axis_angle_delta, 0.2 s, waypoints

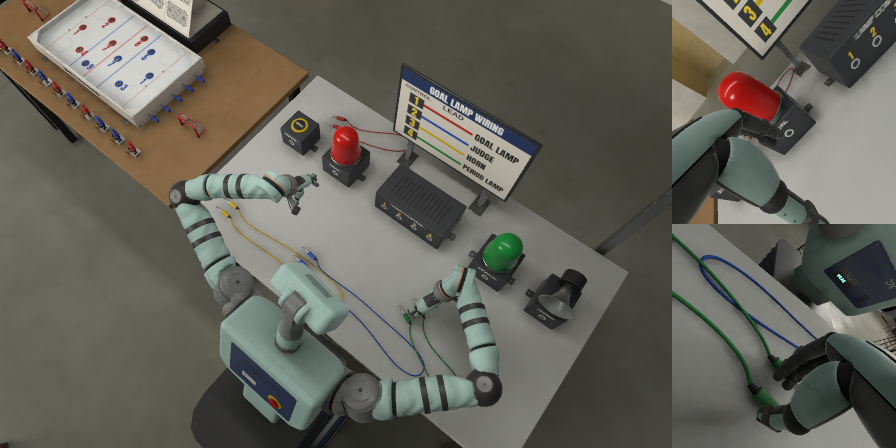R 465 -212 29, 1 4 -100, -89 46 1, 28, tips 13 19 105, 18 59 105, 3 60 105. L 492 271 178, 0 0 -100, -100 0 0, 81, tips 13 10 103, 18 -89 104, 3 -90 105. Base. Camera 33 -278 1526, 30 28 -91, 64 -77 -3

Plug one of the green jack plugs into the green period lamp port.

right position: 0.0 0.0 -1.9; rotation: -0.42 -0.63 0.66 0.4; gripper: 2.7; thumb: 0.0 0.0 0.0; index: 0.0 0.0 0.0; middle: 0.0 0.0 0.0
left position: -0.1 0.0 0.0
base: 0.1 0.1 -0.1
